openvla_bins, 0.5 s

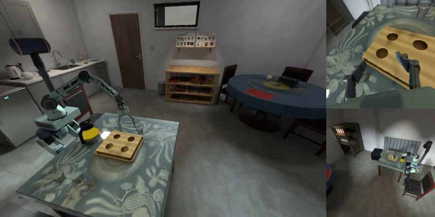R -303 170 1072, 35 92 -19, -88 26 -40, 103. Base. Camera 1579, -1 -85 -52

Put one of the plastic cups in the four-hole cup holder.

140 120 138 124 68 88 181 128 128 128
